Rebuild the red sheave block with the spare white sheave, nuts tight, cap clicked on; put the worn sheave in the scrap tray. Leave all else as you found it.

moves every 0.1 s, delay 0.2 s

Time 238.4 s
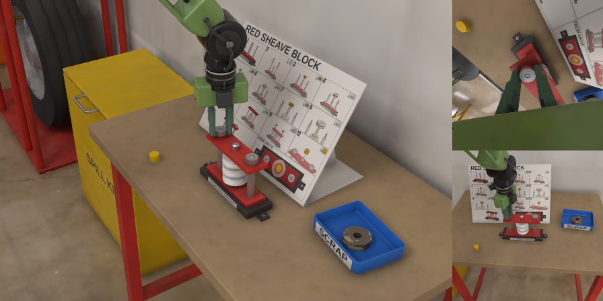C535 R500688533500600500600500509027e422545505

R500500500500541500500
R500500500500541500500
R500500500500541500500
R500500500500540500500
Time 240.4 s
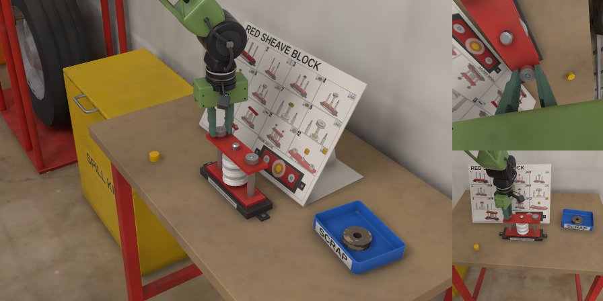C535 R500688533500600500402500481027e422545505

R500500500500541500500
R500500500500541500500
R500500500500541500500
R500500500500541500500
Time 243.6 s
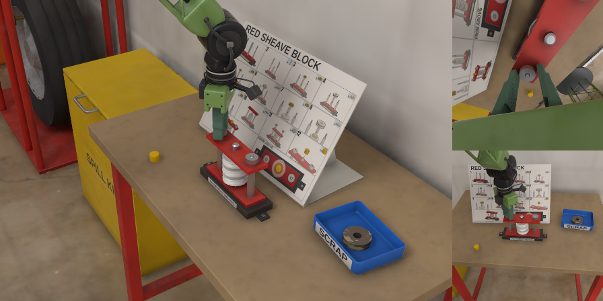C535 R500688533500600500501500400035e422544505

R500500500500458500500
R500500500500459500500
R500500500500459500500
R500500500500458500500
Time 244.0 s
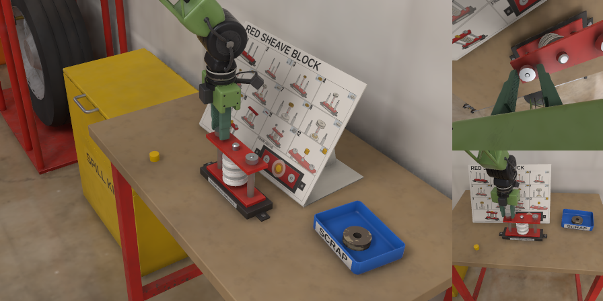C535 R500688533500600500553500415035e422545505

R500500500500458500500
R500500500500459500500
R500500500500459500500
R500500500501459500500
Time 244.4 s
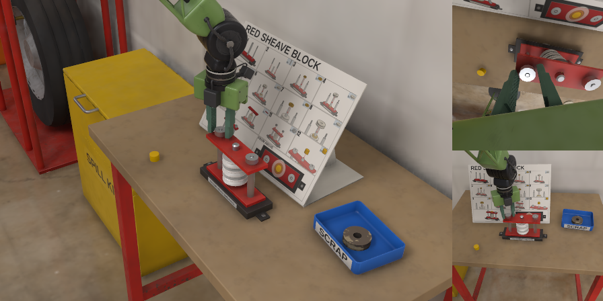C535 R500688533500600500592500461035e422545505

R500500500501459500500
R500500500500458499500
R500500500500458499500
R500500500500459500500
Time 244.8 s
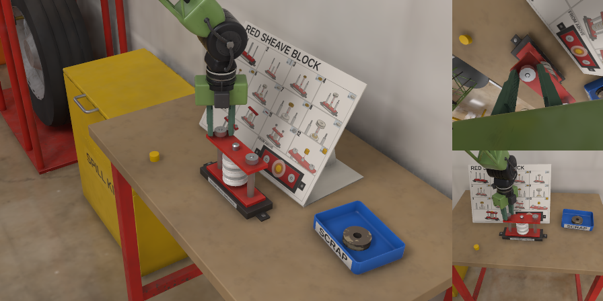C535 R500688533500600501598500521035e422544505

R500500500500459500500
R500500500500458500500
R500500500500458500500
R500500500500459500500
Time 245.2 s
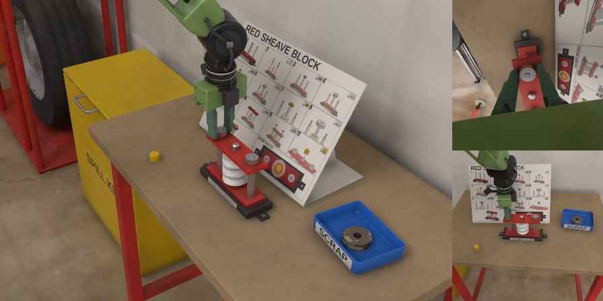C535 R500688533500600500567500574035e422544505

R500500500500459500500
R500500500500459500500
R500500500500469500465
R500500500500488500500
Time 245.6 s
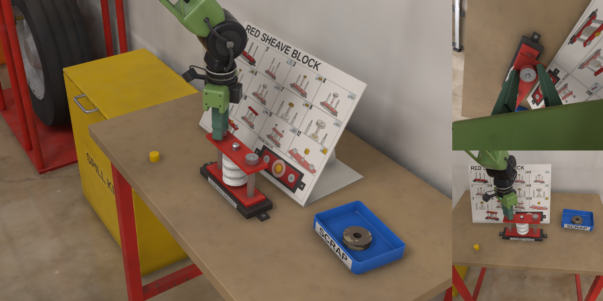C535 R500688533500600500512500599035e422545505

R500500500500510500500
R500500500500528500500
R500500500500538500500
R500500500500541500500
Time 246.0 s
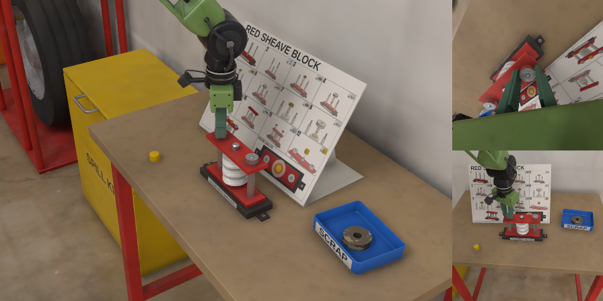C535 R500688533500600500505500600026e422545505

R500500500500541500500
R500500500500541500500
R500500500500541500500
R500500500500541500500
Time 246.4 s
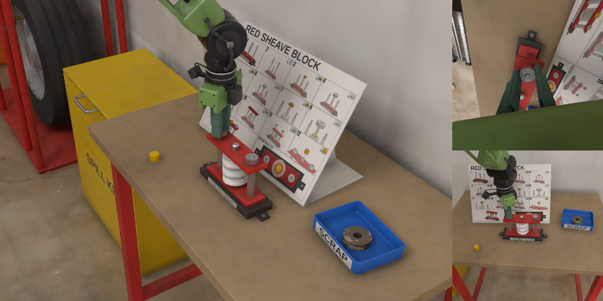C535 R500688533500600500566500575025e422545505

R500500500500541500500
R500500500500540500500
R500500500500540500500
R500500500500541500500
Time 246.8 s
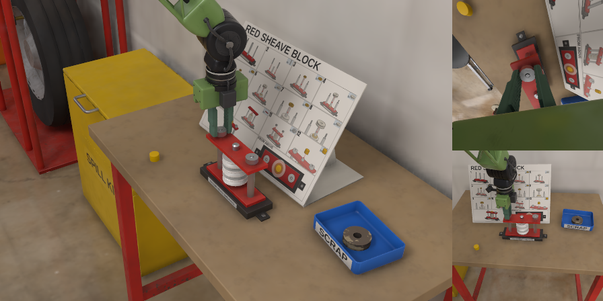C535 R500688533500600500595500531025e422544505

R499500500500541500500
R499500500500541500500
R499500500500541501500
R499500499500541501500
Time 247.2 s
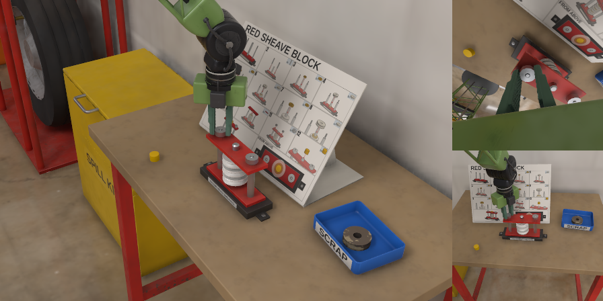C535 R500688533500600500593500464025e422544505

R499500500500541501500
R499500500500541501500
R499500500500541501500
R499500500500541501500
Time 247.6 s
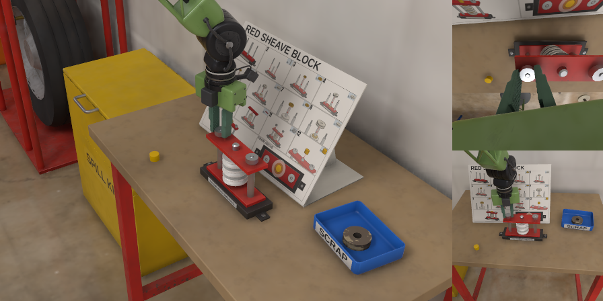C535 R500688533500600500562500422025e422544505

R499500500500541501500
R499500500500540500500
R499500500500540500500
R499500500500541500500
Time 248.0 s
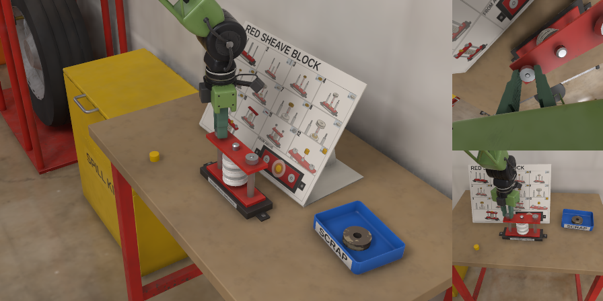C535 R500688533500600500506500400025e422544505

R499500500500541500500
R499500500500541500500
R499500500501541500500
R499500500501541500500
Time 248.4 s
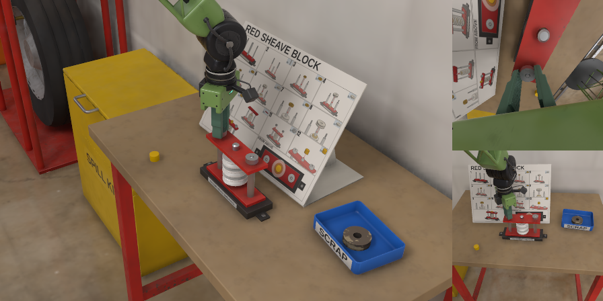C535 R500688533500600500448500414025e422545505

R499500500500541500500
R499500500500541500500
R499500500500541500500
R499500500500541500500
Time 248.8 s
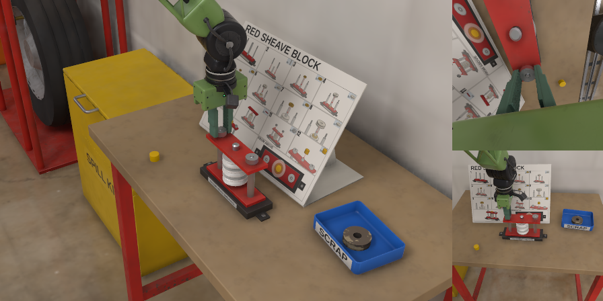C535 R500688533500600500406500467025e422545505

R499500500500541500500
R499500500500541500500
R500500500500540500500
R500500500500540500500
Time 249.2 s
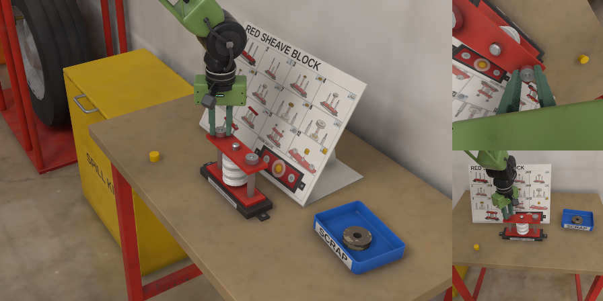C535 R500688533500600500402500519025e422545505

R500500500500541500500
R499500500500541500500
R500500500500529500500
R500500500500512500500
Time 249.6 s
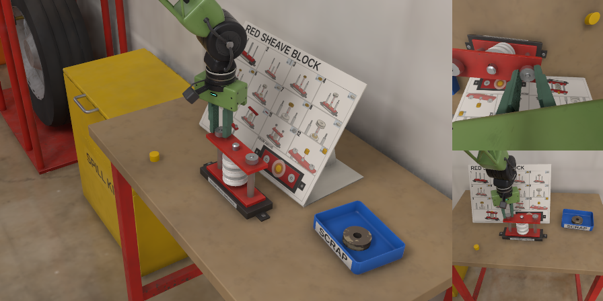C535 R500688533500600500430500571025e422545505

hold
hold
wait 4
R500501500500483500510
R500501500501466500500
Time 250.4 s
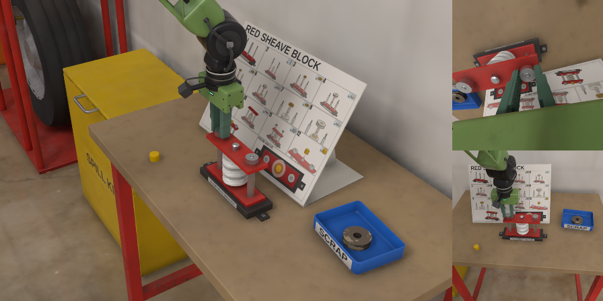C535 R500688533500600500444500583025e422545505

R500500500500459500500
R500499500500459500500
R500500500500459500500
R500500499500458500500
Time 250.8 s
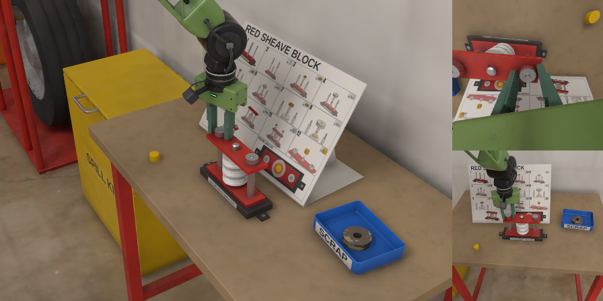C535 R500688533500600500409500541035e422545505

R500500500500458500500
R500500501500459500500
R500500500500459500500
R500500500500459500500
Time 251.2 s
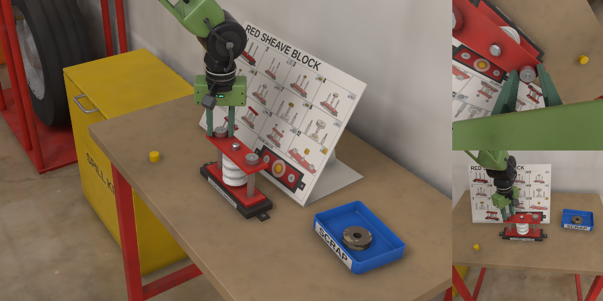C535 R500688533500600500402500481035e422545505

R500500500500458500500
R500500500500458500500
R500500500500459500500
R500500500500459500500
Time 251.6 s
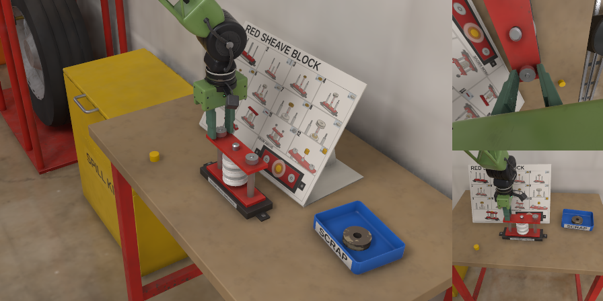C535 R500688533500600500426500433035e422545505

R500501500500459500500
R500500500500458500500
R500500500500458500500
R500500500500459500500
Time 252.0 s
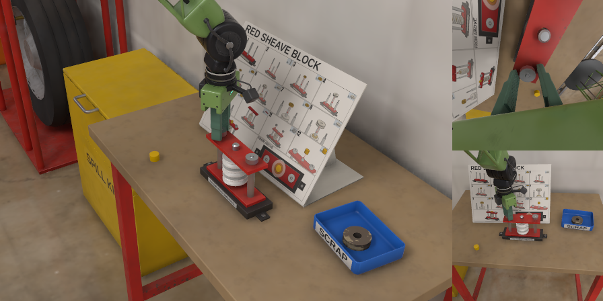C535 R500688533500600500486500401035e422545505

R500500500500459500500
R500500500500459500500
R500500500500459500500
R500500500500458500500
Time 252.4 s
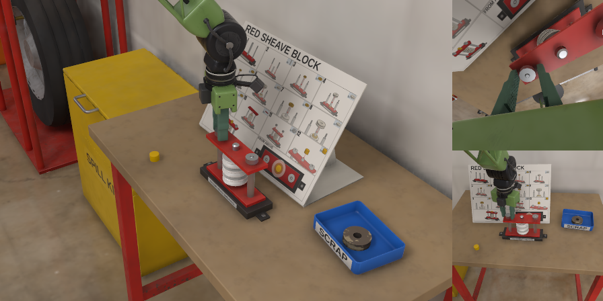C535 R500688533500600500545500411035e422545505

R500500500500458500500
R500500500500459500500
R500500500500459500500
R500500500500462500465
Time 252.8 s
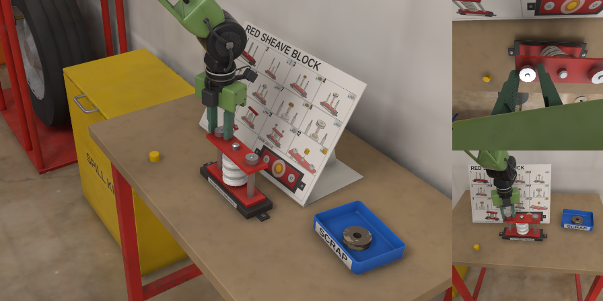C535 R500688533500600500585500447035e422545505

R500500500500478500500
R500500500500496500500
R500500500500503500500
hold
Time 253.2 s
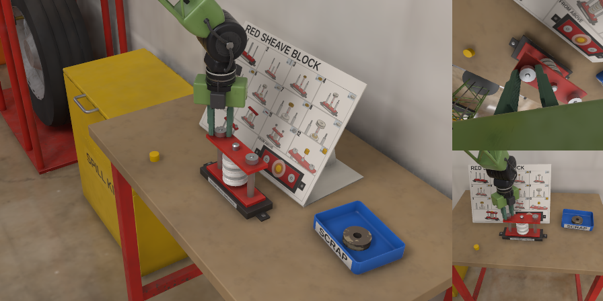C535 R500688533500600500599500487026e422545505

hold
hold
hold
R500500500500517500500
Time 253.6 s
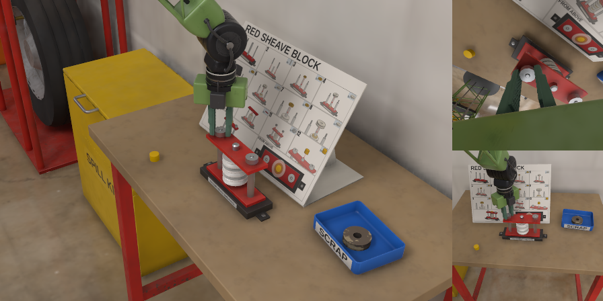C535 R500688533500600500599500484025e422545505

R500500500500535500500
R500500500500542500500
R500500500500542500500
R500500500500542500500
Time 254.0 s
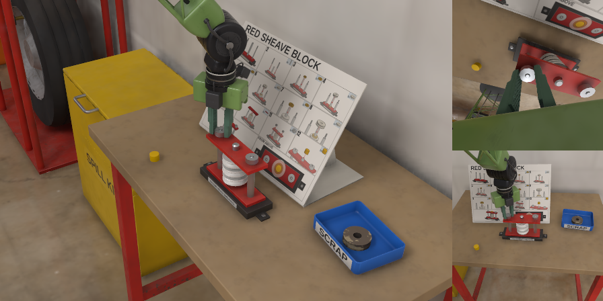C535 R500689533500600500584500446025e422545505

R500500500500542500500
R500500500500542500500
R500500500500542500500
R500500500500542500500
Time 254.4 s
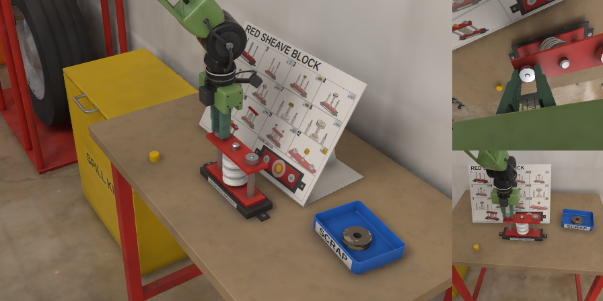C535 R500689533500600500537500407025e422545505

R500500500500542500500
R500500500500542500500
R500500500500542500500
R500500500500542500500
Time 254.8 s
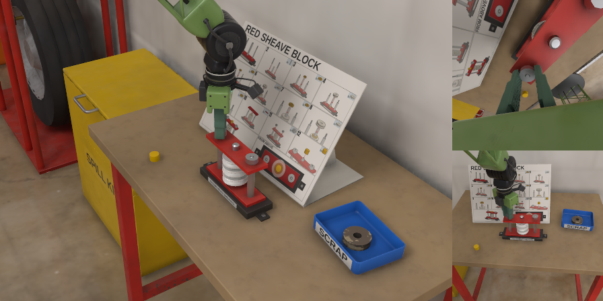C535 R500689533500600500476500403025e422545505

R500500500500542500500
R500500500500542500500
R500500500500541500500
R500500500500537500500
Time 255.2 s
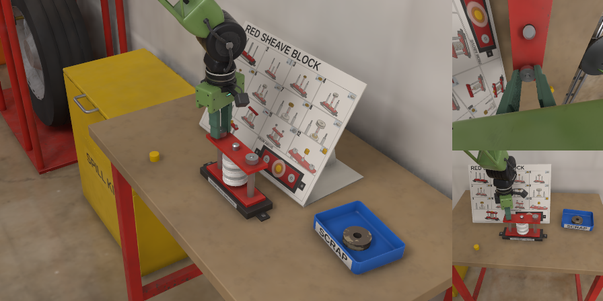C535 R500689533500600500424500435025e422545505

R500500500500532500500
R500500500500494500500
hold
R500500500500490500500
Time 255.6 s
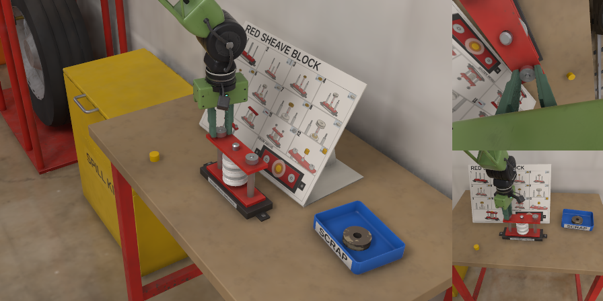C535 R500689533500600500411500455026e422545505

hold
hold
R500500500500498500512
R500499500
hold
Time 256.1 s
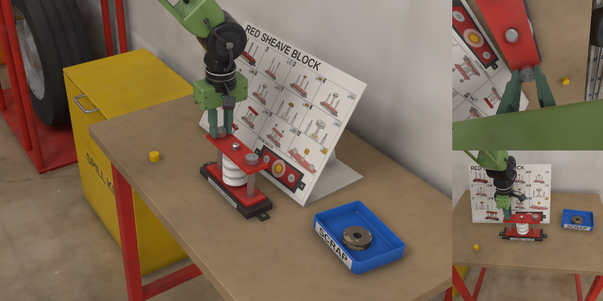C535 R500689533500600500412500453025e422545505

hold
hold
hold
hold
R500489500500501500500
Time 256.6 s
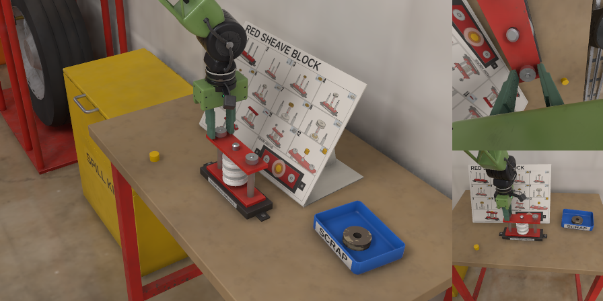C535 R500688533500600500412500452037e422545505

R498479501501502500500
R488480505
R477490510
R467504515
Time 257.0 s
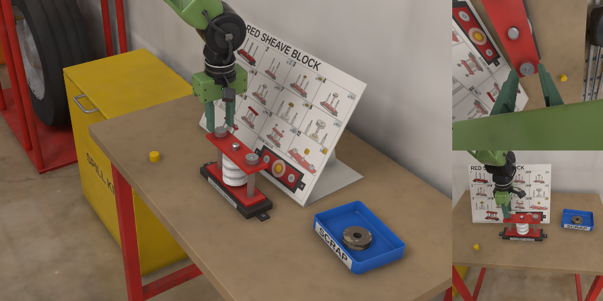C535 R498682534500600501412501453037e418541504

R460513517
R458522518
R459526518
R460528517
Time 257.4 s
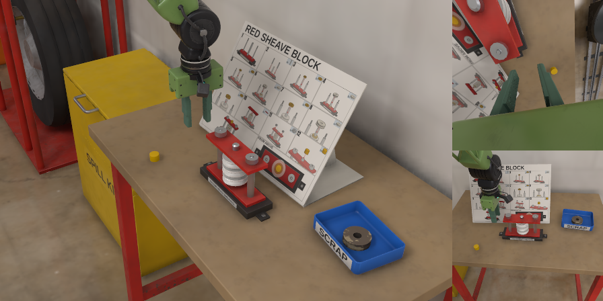C535 R482687541500600501412501453037e412537510

R462530517
R464533516
R468533514
R477527510
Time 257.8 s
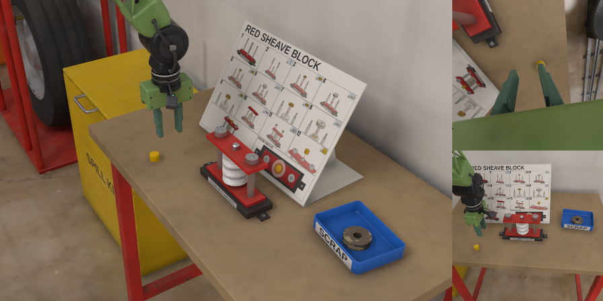C535 R464702549500600501412501453037e410539519

R487519505
R494511502
hold
hold
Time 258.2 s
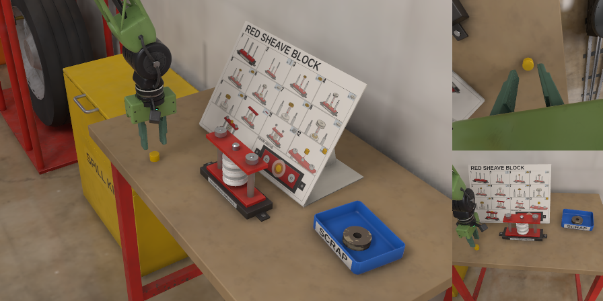C535 R459709551500600501412500453037e412543524

hold
R501511500
R501522500499500500500
R501524500
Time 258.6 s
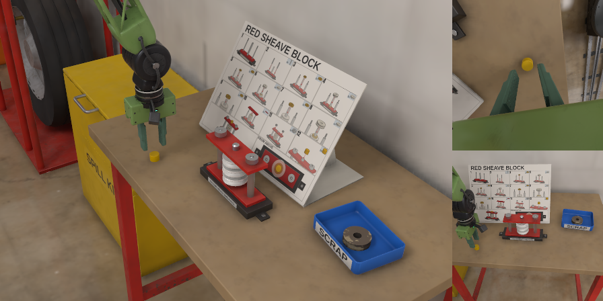C535 R459710551500600501412501453037e413544524

R500517500
R500509499
hold
hold
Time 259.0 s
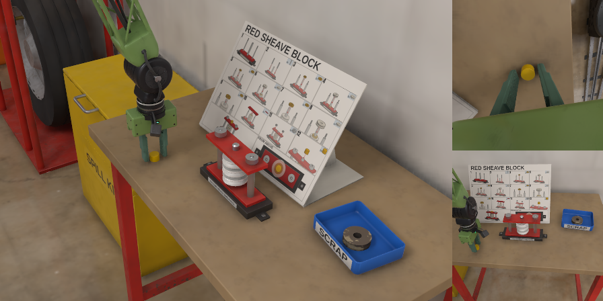C535 R459718551500600500412500453037e417550527

hold
R500500500500500500463
hold
hold
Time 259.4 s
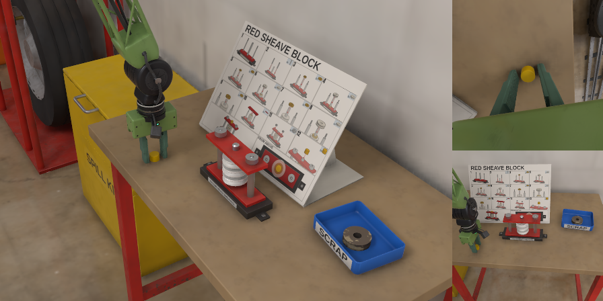C535 R459718551500600500412500453035e417550527

hold
hold
hold
R501488500
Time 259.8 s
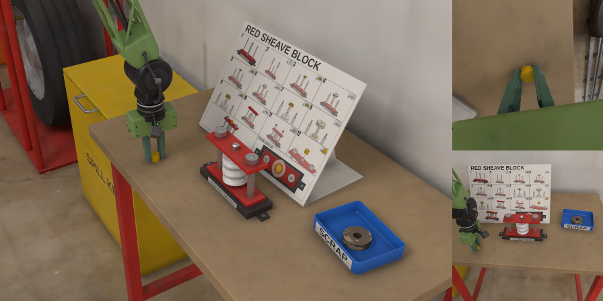C535 R459718551500600500412500453023e417550527

R502474499
R507461495
R514456491
R522456486
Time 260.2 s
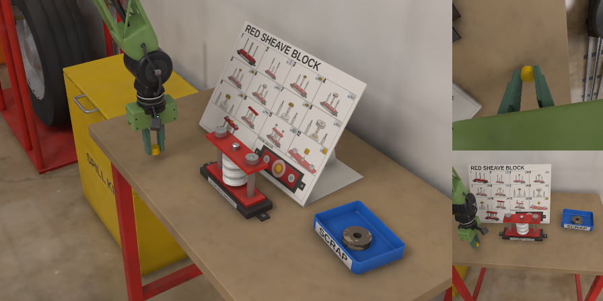C535 R461709550500600500412500453023e412544523

R527459482
R534466479
R537471477
R540476475
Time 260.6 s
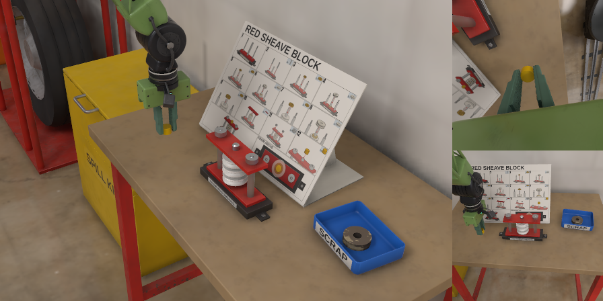C535 R474690542500600500412500453023e409536513

R541480474500500500500
R543485473
R544489473
R544494473
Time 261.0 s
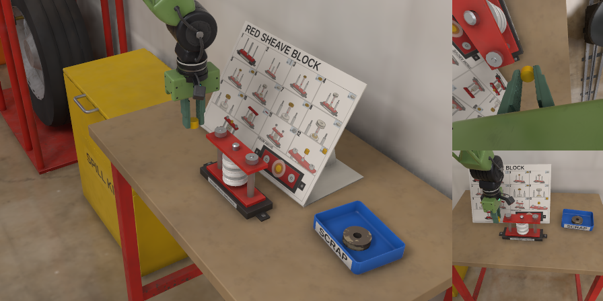C535 R489682532499600500412500453023e414536504

R541499474
R531505480
R519508488
R509507495
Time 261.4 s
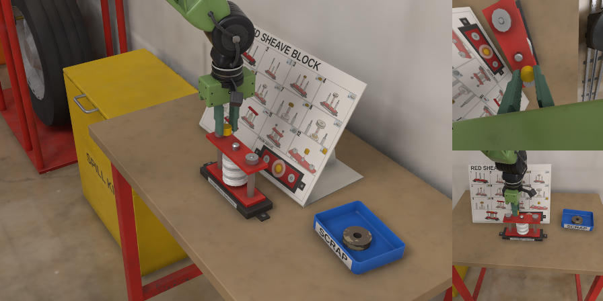C535 R506681521499600500412499453023e422542497

hold
hold
hold
R500504501
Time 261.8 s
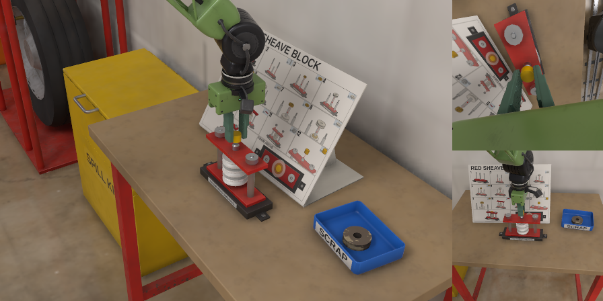C535 R508683520500600500412500453023e424544496

R500508501
R500511501
R500511500
R500510500
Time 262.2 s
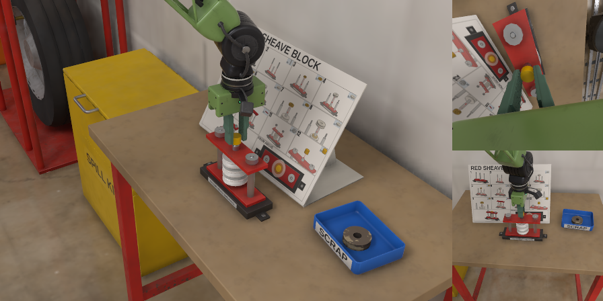C535 R509686520500600500412500453023e425546497

R500509500
R500507500
R500507500
hold
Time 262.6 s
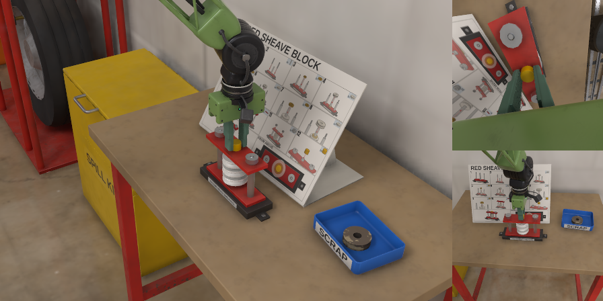C535 R509689520500600500412500453023e427547497

hold
R500504500
R500501500
R500500500
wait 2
R500500500500500500511
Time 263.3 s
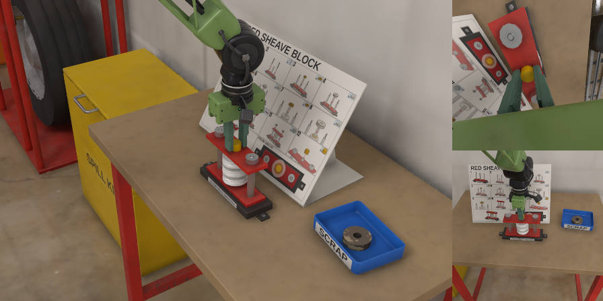C535 R509689520500600500412500453023e427547497

hold
hold
R500499500
hold
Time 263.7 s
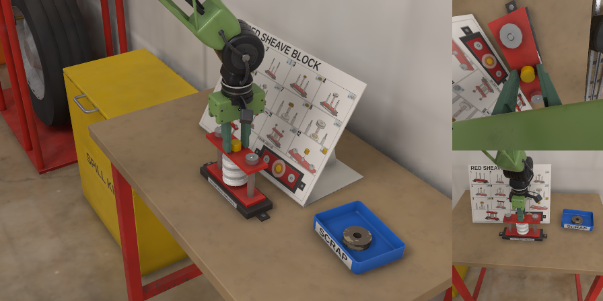C535 R509689520500600500412500453034e427547497

hold
hold
R500488500
R500475500500500500532
R499462500
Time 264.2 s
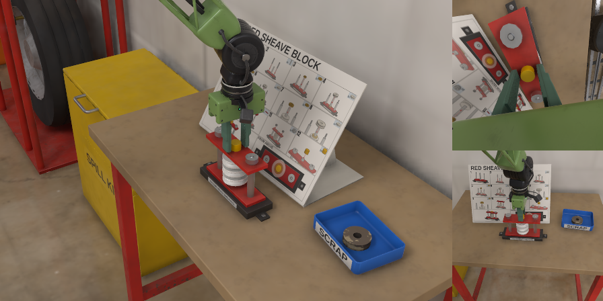C535 R509688520500600500412500453034e426546497

R500458500500500500540
R500463500500500500534
R500474500
R501488500
